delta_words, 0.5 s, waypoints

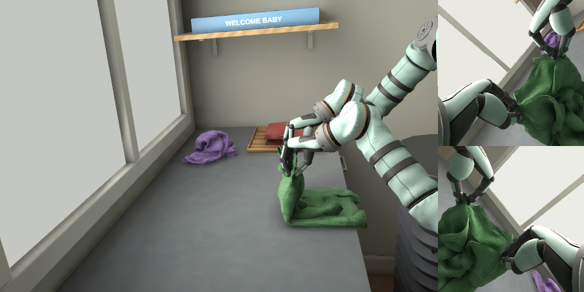R 164 370 996, -36 93 -2, -93 -36 -6, 0, tips 13 27 104, 17 37 104, 4 36 104. L 136 369 856, -32 94 15, 84 35 -41, 1, tips 13 -25 104, 18 -38 104, 5 -38 105. Base. Camera 1290, -3 32 95, 100 9 0

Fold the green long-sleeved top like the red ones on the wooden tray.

R right 64 down 9 near 14 tipnear 1 ccw 2 tipleft 6t502519493i498489494m500495497 L right 64 down 9 near 13 tipaway 3 cw 2 tipleft 5 close 1t503479492i498512494m499507496
